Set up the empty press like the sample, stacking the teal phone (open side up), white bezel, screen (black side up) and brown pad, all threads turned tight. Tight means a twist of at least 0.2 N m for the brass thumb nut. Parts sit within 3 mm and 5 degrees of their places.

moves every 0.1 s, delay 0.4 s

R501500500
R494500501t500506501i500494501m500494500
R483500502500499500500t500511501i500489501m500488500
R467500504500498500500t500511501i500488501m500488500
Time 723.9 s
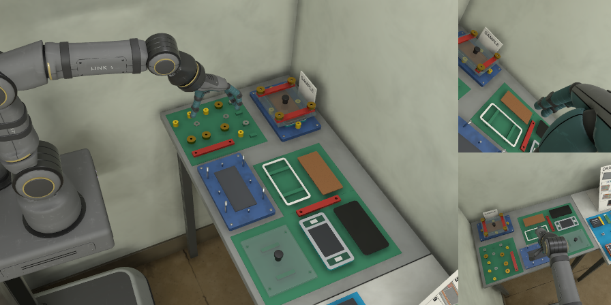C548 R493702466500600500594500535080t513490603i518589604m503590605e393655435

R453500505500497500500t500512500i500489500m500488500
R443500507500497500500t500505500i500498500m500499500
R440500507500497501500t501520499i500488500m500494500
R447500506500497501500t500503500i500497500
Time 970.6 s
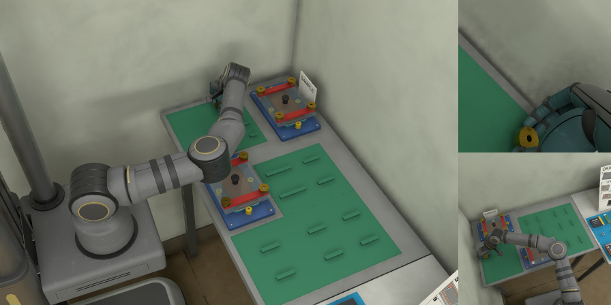C548 R492773545500600500461500592021t513522605i518556606m503556605e490721445

Rt501510498
R500495499m500496499
R500491498
R500488493
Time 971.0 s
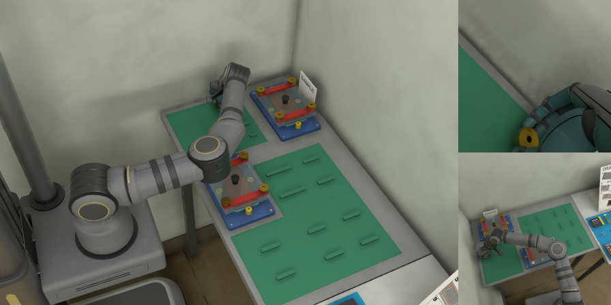C548 R492773545500600500461500592020t513522604i518555605m503555605e490721445

R500487487500501500500t500509498i499494499
R499487478500504500500
R498488472500508500500
R497489467500516500500t500510497i500493498e501478460
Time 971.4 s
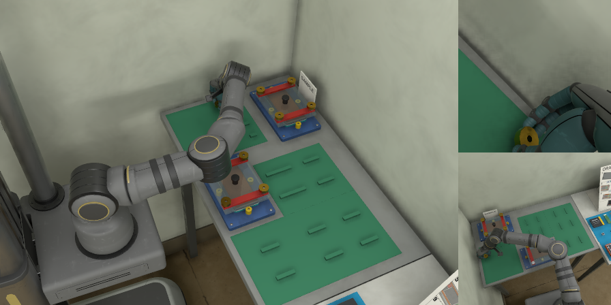C548 R492771544500600500461500592019t513523604i518554605m503555605e490720445

R497491465500522500500e496470457
R497492464500528500500e490462459
R497493464500531500500
R497493464500534501500
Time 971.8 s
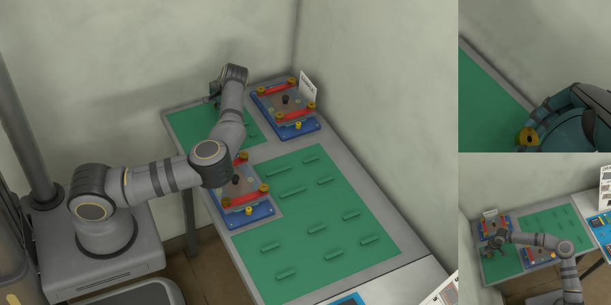C548 R492767537500600500468500595019t513523604i518554605m503555605e491716437

R497493464499536501500
R497493464499538501500e456440489
R497493464500539501500e450444496
R497493464500540500500e447451501
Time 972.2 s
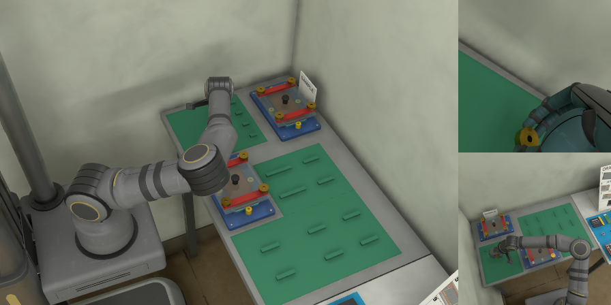C548 R491764524501600500502500600018t513523604i518554605m503555605e488703423

R497493465500541500500e448458505
R497493465500542500500e451468506
R497493465500543500500e458476505
R498493464500543501500
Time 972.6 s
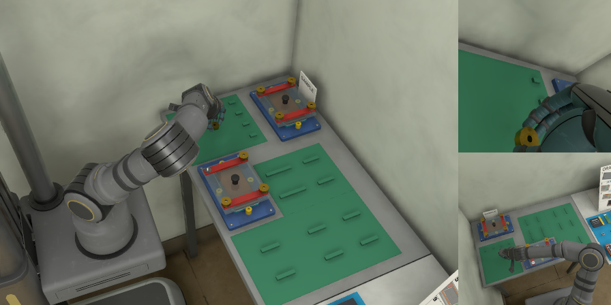C548 R490762511500600500547500588018t513523604i518554605m503555605e473681417

R498493464500542500500
R498492464500541500500
R497492465500540500500
R497493466500538501500
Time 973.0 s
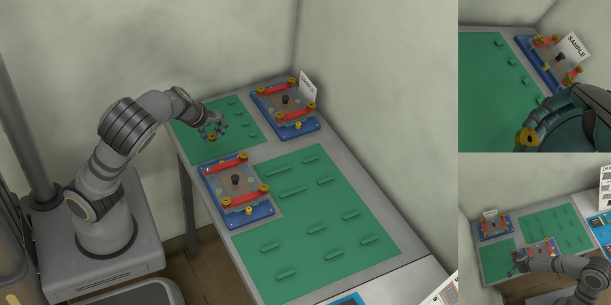C548 R488759498500600500585500553018t513523604i518554605m503555605e455668419

R497494467500536501500
R498495471500534500500
R499497476500532500500
R499501484500529501500
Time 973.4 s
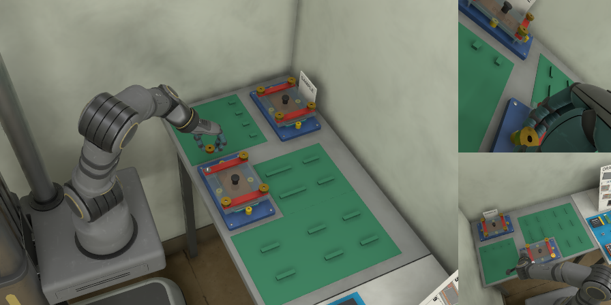C548 R488757485500600500600500506018t513523604i518554605m503555605e447665418

R500505491499525501500
R500504497499517500500
hold
hold
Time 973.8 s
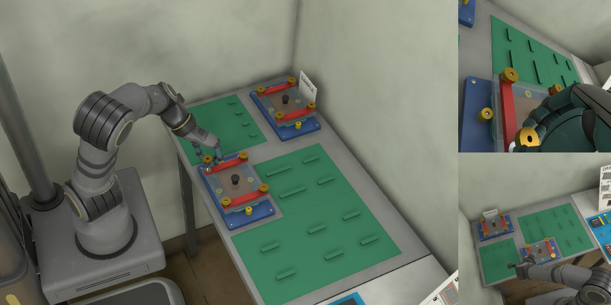C548 R487755475500600500593500464018t513523604i518554605m503555605e445665419

hold
hold
hold
hold
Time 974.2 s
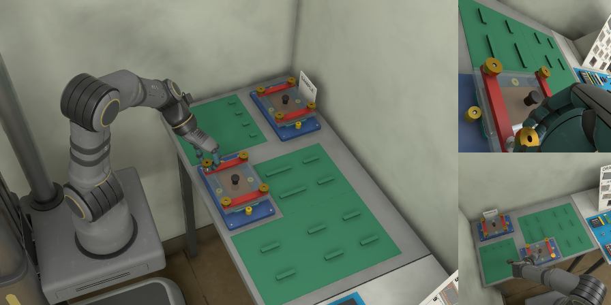C548 R487757474500600499585499447018t513523604i518554605m503555605e438663428

R500500500501500500500
hold
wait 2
R501501500
R502502500
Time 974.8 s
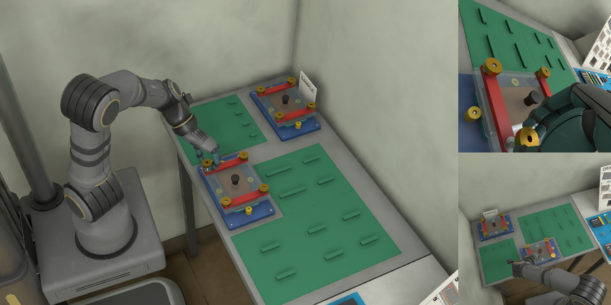C548 R487757474500600499585500447018t513523604i518554605m503555605e438663428

R502503500
R501504500t502510498i499493498m501496498e486499512
R500505499e481499516
R500506499e477499519
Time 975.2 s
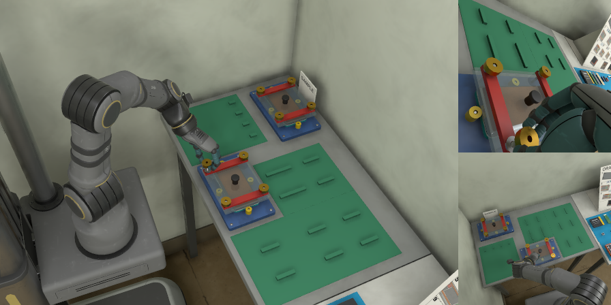C548 R487757474500600500585500447018t513523604i518554605m503555605e439663428

R501506499e478501519
R501506500e480502518
R501504500
R501503500
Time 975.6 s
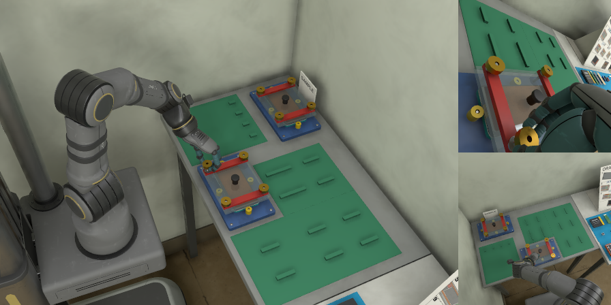C548 R487758474500600500585500447018t514523604i518554605m503554605e434662432

Rt499508498i499494498m500497499
Rt499510497
hold
hold
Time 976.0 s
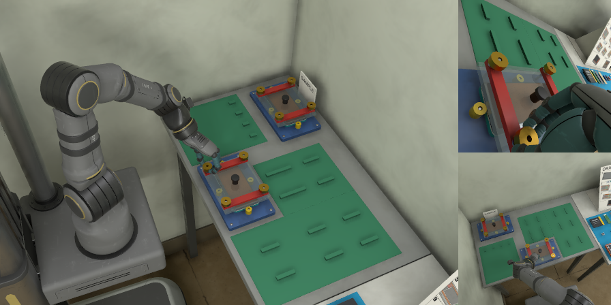C548 R487761474500600500585500447018t514523605i518554605m504554605e427663438

R505500507t500505499i500497499m500498500
R507499514t500500501i500499500m500499500
R502500520t501499500i500501500m500501500
R492500518t501497500i500504500m500500499
R486499503t501496500i500504500m500501499
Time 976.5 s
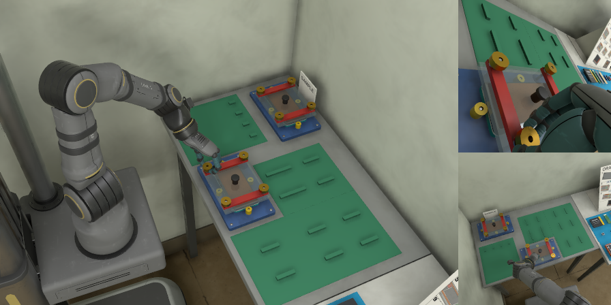C548 R487761474500600500585500447018t513523604i517554605m503554605e426663439

R484499486t500496500i500504500m500499499e521491466
R483500476500500501500t500496500i500504501m500495498e553490443
R481502474i500503500m499490497e568497439
R491502474m499486496e558504448
